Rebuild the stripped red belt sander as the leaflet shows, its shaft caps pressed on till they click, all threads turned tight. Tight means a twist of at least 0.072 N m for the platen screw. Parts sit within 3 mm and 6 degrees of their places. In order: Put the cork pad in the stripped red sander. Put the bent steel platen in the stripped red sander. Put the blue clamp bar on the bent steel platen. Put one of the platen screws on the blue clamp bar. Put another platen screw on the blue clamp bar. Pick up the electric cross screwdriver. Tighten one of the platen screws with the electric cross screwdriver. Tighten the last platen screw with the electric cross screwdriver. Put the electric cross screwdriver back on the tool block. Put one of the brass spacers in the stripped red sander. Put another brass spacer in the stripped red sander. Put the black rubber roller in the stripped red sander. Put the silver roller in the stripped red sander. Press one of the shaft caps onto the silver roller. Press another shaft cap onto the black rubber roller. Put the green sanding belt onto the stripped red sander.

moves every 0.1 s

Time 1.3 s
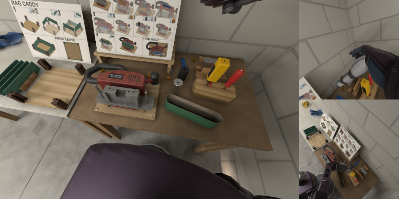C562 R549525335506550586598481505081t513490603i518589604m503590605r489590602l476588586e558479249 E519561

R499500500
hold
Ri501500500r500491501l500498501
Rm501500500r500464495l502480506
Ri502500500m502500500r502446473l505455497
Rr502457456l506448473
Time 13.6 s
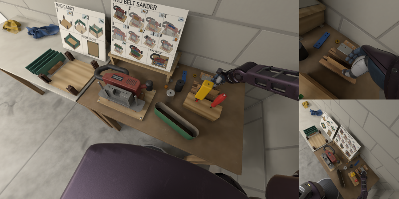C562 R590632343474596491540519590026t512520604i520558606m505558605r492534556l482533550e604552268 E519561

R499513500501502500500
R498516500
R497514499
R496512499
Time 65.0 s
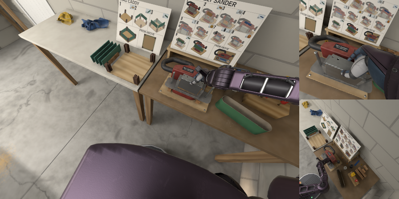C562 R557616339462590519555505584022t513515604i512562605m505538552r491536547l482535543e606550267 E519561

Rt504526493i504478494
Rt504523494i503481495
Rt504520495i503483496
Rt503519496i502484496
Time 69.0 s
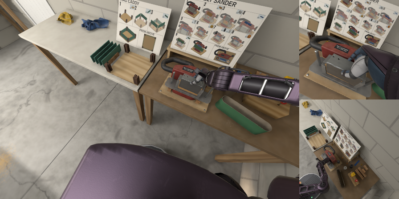C562 R557616339466592521550499587022t513516604i512562605m505538552r491536547l482535543e606550267 E519561

R498499499
Rt503524494i504477494
R498500499500499500500
Rt503525493i503476493
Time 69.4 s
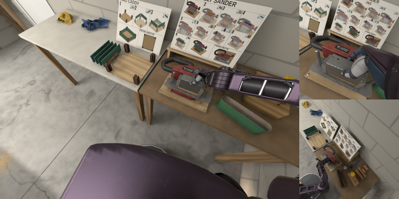C562 R557616339465591521549499587022t513516605i514563606m505538552r491536547l482535543e606551266 E519561

R499501499t503526492i502475492
R499501499t503527492i502474492
Rt503529490i502471490
R499501499
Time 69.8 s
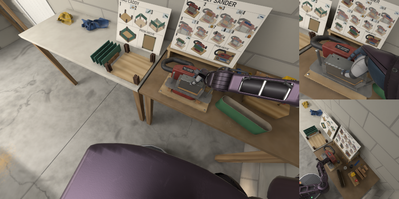C562 R557616339465591521549499587021t513516604i513563605m505538552r491536547l482535543e606551266 E519561

hold
Rt504528491i504473491
R500499501501500499500t503524493i504478493
Rt502521494i503482495
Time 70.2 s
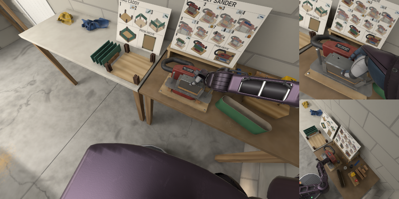C562 R557617339465592520549499587021t514516604i513560605m505538552r491536547l482535543e606551267 E519561

Rt501520495i502484496
hold
R499499501t501523494i502482495
Rt501524494i502481495
R500499501t501525493i503480494
hold
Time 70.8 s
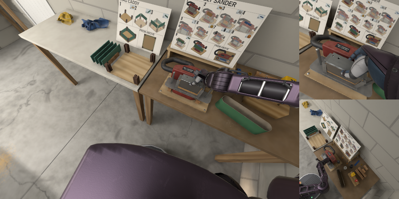C562 R557617339465592520549499587021t514516604i512560605m505538552r491536547l482535543e606551267 E519561

hold
Rt502526493i503479494
R500500502t502527492i503478493
Rt501527492
Rt501528492i502477493
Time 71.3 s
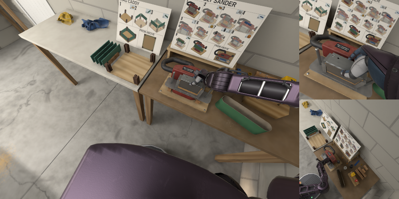C562 R557617339465592520549499587021t514516604i513560605m505538552r491536547l482535543e606552267 E519561

Rt501529491i502476492
Rt501528491
R500499501t501526492i503479493
Rt500524493i503481494
Rt500523494i503482495
Rt500522495i503483496
hold
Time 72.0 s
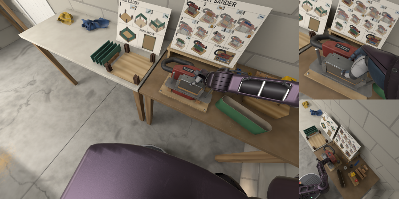C562 R557617339465592520549499587021t513515604i512560605m505538552r491536547l482535543e606552267 E519561

R500500501
R500501501
hold
R500500501t500521495i502483495
R500500501t500522495
